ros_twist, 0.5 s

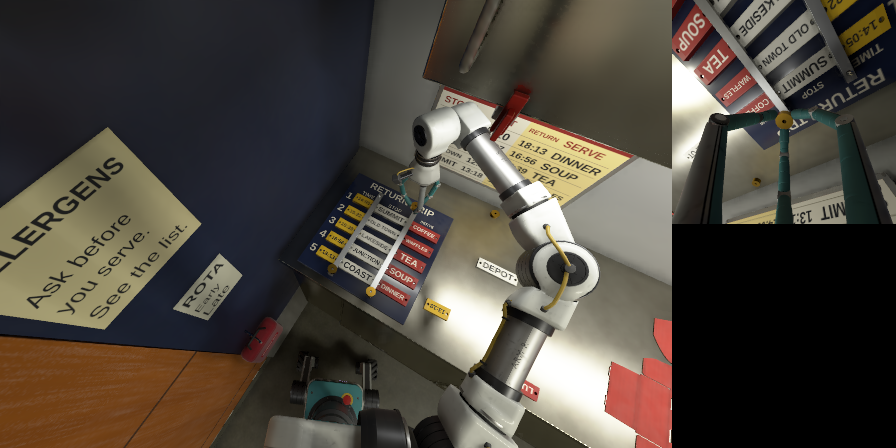R 675 -190 83, -7 -12 -99, 100 -3 -7, 23, tips 0 -18 199, 16 9 199, -15 9 199. Base. Camera 221 12 817, 45 4 -89, 10 -99 0

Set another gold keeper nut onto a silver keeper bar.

twist: {linear: {x: 0.000, y: -0.011, z: -0.002}, angular: {x: 0.00, y: 0.00, z: 0.00}}
gripper: {position: 0.008}
thumb: {thumb_x: 0.000, thumb_y: 0.000, thumb_z: 0.000}
index: {index_x: 0.000, index_y: 0.000, index_z: 0.000}
middle: {middle_x: 0.000, middle_y: 0.000, middle_z: 0.000}
cmd_vel: {linear: {x: 0.001, y: -0.001}, angular: {z: -0.001}}
